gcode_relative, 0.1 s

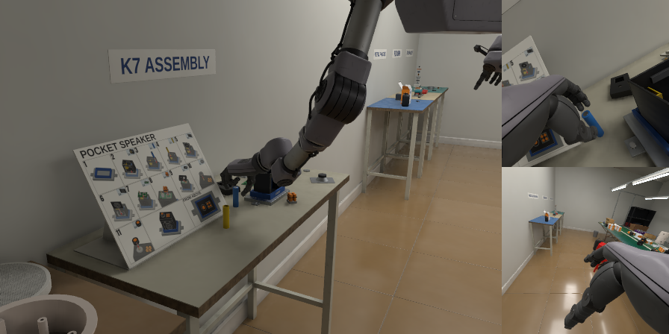R 500 -597 354, 49 1 -87, 38 -90 20, 96, tips 15 -12 123, 26 105 124, 5 106 125, -16 106 122, -40 102 103. L 315 499 62, 33 15 -93, -64 -69 -34, 39, tips 15 -19 124, 23 -74 125, 5 -74 125, -11 -40 66, -27 -38 59. Base. Camera -911 817 491, 92 -28 -27, -29 -96 0

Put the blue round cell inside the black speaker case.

T2 G91 G1 X0.0 Y0.0 Z0.0 A0.0 B0.0 C0.0 S39.6
T2 M100 (index) 0.1 2.1 0.0
T2 M100 (middle) 0.0 2.6 0.0
